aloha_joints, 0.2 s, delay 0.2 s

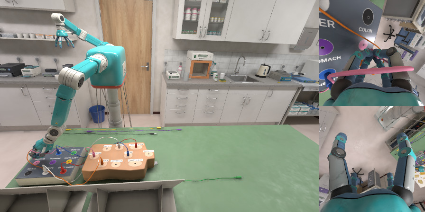R joints 104 45 -53 91 113 -115 -13, 399 -125 1448, -1 0 -100, 0 100 0, 126, tips 0 -73 123, 72 0 123, 0 72 123, -72 0 123. L joints 15 93 -84 84 95 20 -118, 298 694 959, 65 14 -75, 31 85 43, 2, tips 0 12 120, 5 0 122, 0 -4 121, -14 0 122. Torso joints 667. Base. Camera -309 1350 1625, -10 -88 -47, -100 9 5
[0.261, 1.631, -1.464, 1.468, 1.660, 0.348, -2.066, 0.02, 0.000, 0.012, 0.120, 0.005, 0.000, 0.122, 0.000, -0.004, 0.121, -0.014, 0.000, 0.122, 1.818, 0.782, -0.931, 1.580, 1.971, -2.012, -0.231, 1.00, 0.000, -0.073, 0.123, 0.072, 0.000, 0.123, 0.000, 0.072, 0.123, -0.072, 0.000, 0.123, 0.667, 0.000, 0.000, 0.000]

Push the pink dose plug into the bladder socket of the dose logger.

[0.261, 1.619, -1.466, 1.452, 1.629, 0.341, -2.042, 0.00, 0.000, -0.007, 0.107, -0.029, 0.000, 0.091, 0.000, 0.027, 0.092, 0.019, 0.000, 0.095, 1.817, 0.782, -0.931, 1.580, 1.971, -2.012, -0.231, 1.00, 0.000, -0.073, 0.123, 0.072, 0.000, 0.123, 0.000, 0.072, 0.123, -0.072, 0.000, 0.123, 0.667, 0.000, 0.000, 0.000]
